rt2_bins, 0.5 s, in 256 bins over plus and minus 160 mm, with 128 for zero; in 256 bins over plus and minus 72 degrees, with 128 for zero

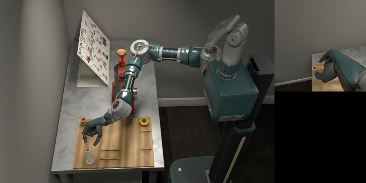R 649 50 159, 30 56 -77, 87 -49 -2, 20, tips 15 22 124, 15 71 125, 6 43 74, -10 40 66, -21 39 60. Base. Camera 518 886 1428, -7 -66 -75, -99 11 0

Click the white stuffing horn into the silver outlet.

0 134 143 89 128 128 128 201 128 128 128 128 128 128 128 128 128 128 128 128 128 128 128 128 128 128
